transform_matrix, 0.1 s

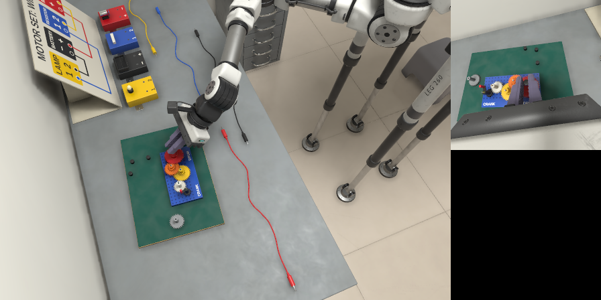R 882 -36 893, 70 -5 -71, -6 -100 0, 11. Base. Camera 938 431 1756, -19 -40 -89, -89 46 -2
matrix: 0.713 -0.063 0.698 0.882 -0.044 -0.998 -0.045 -0.036 0.699 0.002 -0.715 0.893; gripper: 0.011
base: 0.000 0.000 0.000

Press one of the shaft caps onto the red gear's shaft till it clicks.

matrix: 0.714 -0.062 0.697 0.881 -0.044 -0.998 -0.043 -0.033 0.698 0.001 -0.716 0.890; gripper: 0.000
